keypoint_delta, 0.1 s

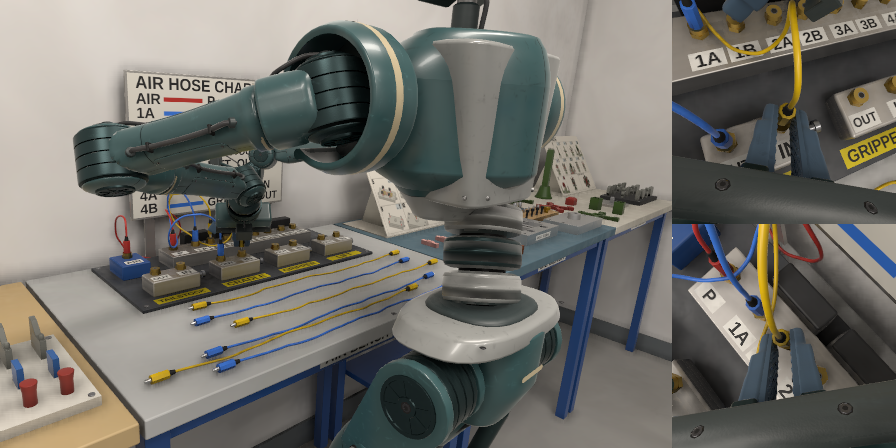R -275 327 1155, -54 83 -13, -25 -1 97, 13. L -191 328 1062, -15 72 67, 97 -1 23, 13. Base. Camera 408, 1 25 97, 100 -6 0

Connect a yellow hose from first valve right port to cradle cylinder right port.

R501509500497499513503499488 L500509499488501497512500503 B500500500
